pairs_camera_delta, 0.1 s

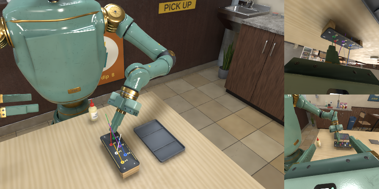R -321 22 600, 81 -7 58, 58 23 -79, 110. L -102 122 744, -41 91 -7, 82 33 -46, 0. Camera 607, 1 -82 -57

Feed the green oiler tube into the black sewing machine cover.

R: position x=+0 y=+0 z=+0 | L: position x=+1 y=+11 z=+10 rotation rx=-0.8 ry=-0.4 rz=+0.6
